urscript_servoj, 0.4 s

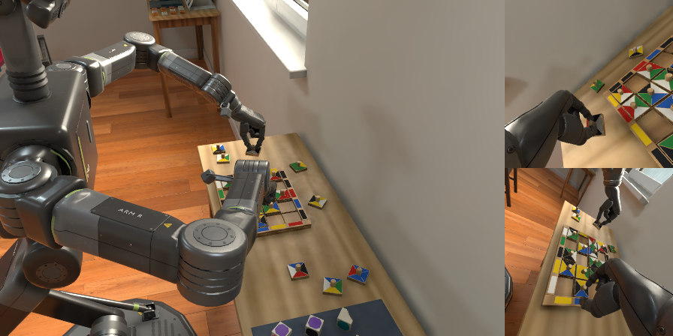R joints 91 38 -102 107 82 -41 3, 447 -36 71, 0 0 -100, 37 93 0, 11, tips 15 29 124, 15 66 126, 7 44 72, -10 42 62, -22 39 57. L joints 88 61 -97 110 52 -55 57, 516 266 75, 0 0 -100, -100 9 0, 0, tips 15 -36 125, 17 -58 126, 6 -44 67, -10 -40 60, -21 -41 54. Torso joints 255. Base. Camera 275 -806 781, 17 79 -58, 97 -22 -1
servoj([1.5920, 0.6597, -1.7806, 1.8628, 1.4283, -0.7094, 0.0495]) # right
rq_move(225) # right
set_thumb([0.015, 0.029, 0.124]) # right
set_index([0.015, 0.066, 0.126]) # right
set_middle([0.007, 0.044, 0.072]) # right
set_ring([-0.010, 0.042, 0.062]) # right
set_little([-0.022, 0.039, 0.057]) # right
servoj([1.5315, 1.0720, -1.6927, 1.9185, 0.9022, -0.9614, 0.9864]) # left
rq_move(255) # left
set_thumb([0.015, -0.036, 0.125]) # left
set_index([0.017, -0.058, 0.126]) # left
set_middle([0.006, -0.044, 0.067]) # left
set_ring([-0.010, -0.040, 0.060]) # left
set_little([-0.021, -0.041, 0.054]) # left
set_torso([0.255])
set_base([0.000, 0.000, 0.0000])

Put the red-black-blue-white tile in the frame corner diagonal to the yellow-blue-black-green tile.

servoj([1.5247, 0.8004, -1.6634, 1.5876, 1.9517, -0.9098, -0.8387]) # right
set_middle([0.006, 0.044, 0.074]) # right
set_ring([-0.010, 0.042, 0.065]) # right
set_little([-0.022, 0.039, 0.059]) # right
servoj([1.5246, 0.7330, -1.6551, 1.8297, 0.7984, -1.2945, 1.4253]) # left
set_thumb([0.016, -0.046, 0.122]) # left
set_index([0.018, -0.049, 0.123]) # left
set_middle([0.006, -0.045, 0.064]) # left
set_ring([-0.010, -0.041, 0.059]) # left
set_little([-0.021, -0.041, 0.053]) # left
set_base([0.000, 0.000, 0.0002])
